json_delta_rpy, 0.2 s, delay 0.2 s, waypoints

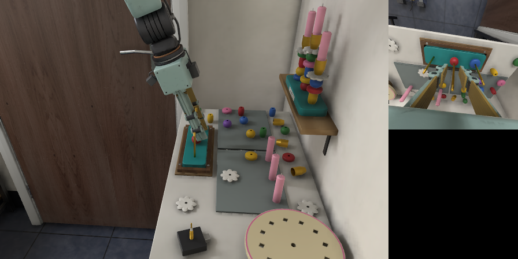R 661 550 82, 35 0 -94, 0 100 0, 40. Base. Camera 711 -254 599, -7 84 -54, 100 8 -1

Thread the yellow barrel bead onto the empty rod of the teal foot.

{"arm": {"position": {"x": 34.2, "y": 23.2, "z": 57.9}, "rotation": {"roll": -0.5, "pitch": 2.1, "yaw": 5.2}}, "base": {"forward": 0.4, "left": 0.0, "turn_left": 0.0}}
